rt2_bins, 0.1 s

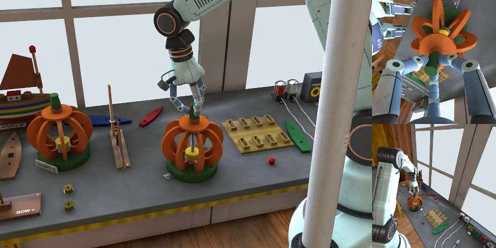R 373 177 203, -17 -17 -97, 97 -19 -14, 21, tips 0 -20 146, 16 9 146, -15 8 147. Base. Camera -351 691 737, 69 -47 -55, -55 -84 3

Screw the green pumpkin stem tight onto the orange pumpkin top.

0 128 128 128 128 128 128 213 128 127 128 130 129 127 126 129 127 128 128 128
